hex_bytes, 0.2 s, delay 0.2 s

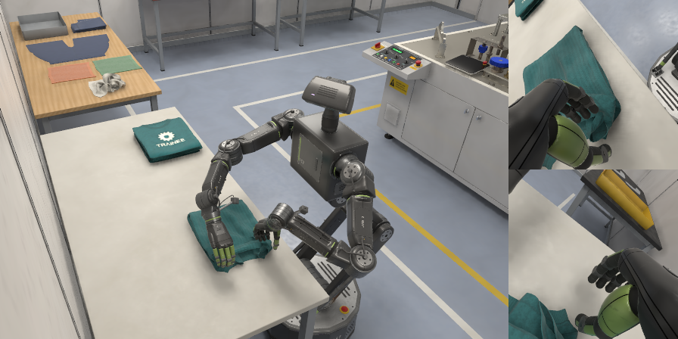R -76 1194 1119, 6 99 -13, 45 -15 -88, 46, tips 15 16 124, 21 77 125, 4 78 126, -13 78 122, -27 80 109. L 87 1192 1202, 5 99 -9, 47 -10 -88, 46, tips 15 -16 125, 21 -78 126, 4 -77 125, -12 -78 121, -28 -80 110. Base. Camera 1274, 1 58 81, 100 -2 0

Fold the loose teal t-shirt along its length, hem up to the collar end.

80778F7EB8167FD7FF5898007648007FF8937FA8018977FF7FF8937FA8028827F27ED7A17F78157FE8005D580388B80080577A8088007768028017607FB8067967FA800800800
